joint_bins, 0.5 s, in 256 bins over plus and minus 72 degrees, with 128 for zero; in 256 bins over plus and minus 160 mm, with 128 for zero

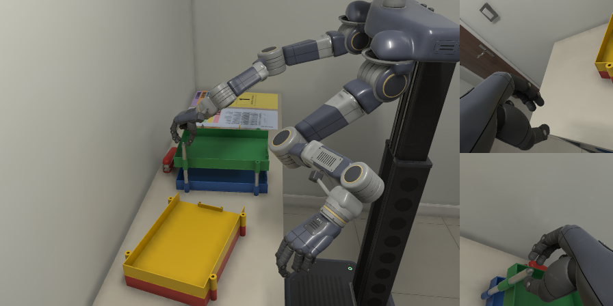R joints -12 74 -84 44 28 -73 82, 661 63 220, 15 -8 -99, 95 -26 17, 24, tips 15 27 124, 24 66 125, 6 67 126, -10 40 62, -22 40 56. L joints 19 51 84 102 -6 -90 -74, 304 600 221, 14 10 -99, -81 -57 -17, 28, tips 15 -25 124, 24 -68 125, 6 -69 125, -10 -40 66, -22 -39 60. Torso joints 753. Base. Camera 384 1202 868, 9 -85 -52, -99 -10 0

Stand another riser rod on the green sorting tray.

159 124 125 155 125 130 124 66 128 128 128 128 128 128 128 128 128 128 128 130 128 129 129 128 127 129 128 129 129 128 75 128 128 128 128 128 128 128 128 128 128 128 128 128 128 128 130 128 128 128
